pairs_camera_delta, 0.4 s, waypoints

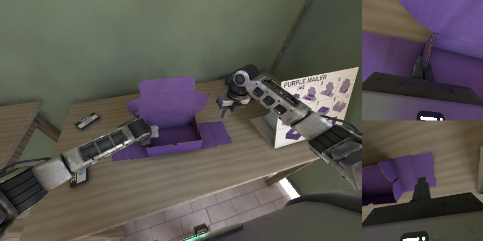R 195 -21 599, -7 60 80, 98 -11 18, 0. L -159 73 643, -9 21 97, 98 -14 12, 2. Base. Head -15 49. Camera 1329, 0 -66 -75

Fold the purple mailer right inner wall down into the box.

R: position x=+50 y=+11 z=+57 rotation rx=-4.4 ry=+3.0 rz=-3.1 | L: position x=-3 y=+4 z=+4 rotation rx=+0.2 ry=-0.5 rz=-0.3 grip=-2 | base forward=+0 left=+0 turn_left=+0.0
